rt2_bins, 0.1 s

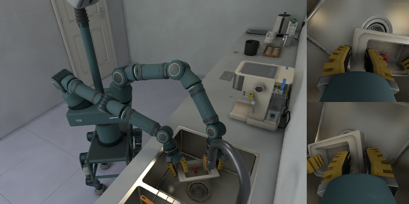R 548 444 723, 46 31 -84, 6 -95 -31, 32. L 537 603 726, 26 -6 -96, 7 -99 8, 31. Camera 1173 344 1550, -83 0 -55, 4 100 -7

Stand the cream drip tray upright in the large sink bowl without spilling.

0 128 128 128 128 128 128 88 128 128 128 128 128 128 180
